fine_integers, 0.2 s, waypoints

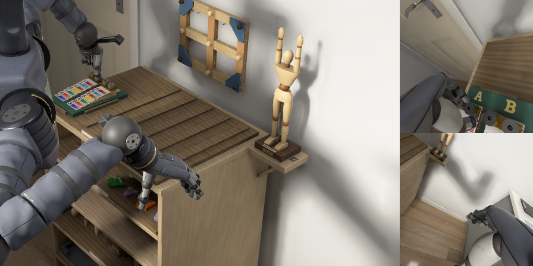R 341 -360 257, 0 0 -100, 94 34 0, 96, tips 15 -12 123, 21 106 124, 4 106 125, -13 107 122, -28 104 102. L 286 581 79, 0 0 -100, -21 -98 0, 13, tips 17 -28 124, 15 -66 125, 7 -45 63, -10 -42 56, -22 -41 51. Base. Camera 126 -1454 1109, 21 82 -53, 97 -23 4
34063,-35983,25679,18010,25707,11,9600,1495,-1205,12306,2111,10565,12424,395,10632,12532,-1254,10668,12163,-2815,10435,10223,28567,58149,7897,-31226,3387,-26,1306,1735,-2756,12370,1538,-6604,12515,671,-4520,6266,-996,-4217,5619,-2174,-4127,5089,0,0,0

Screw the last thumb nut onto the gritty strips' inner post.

34052,-36024,25638,18021,25693,-65,9600,1492,-1200,12307,2113,10562,12425,393,10631,12533,-1256,10665,12164,-2816,10434,10224,28649,58132,7797,-31204,3593,-4,491,1494,-3065,12383,1538,-6254,12515,571,-4320,7466,-996,-4017,6619,-2074,-3927,5989,83,-10,-2
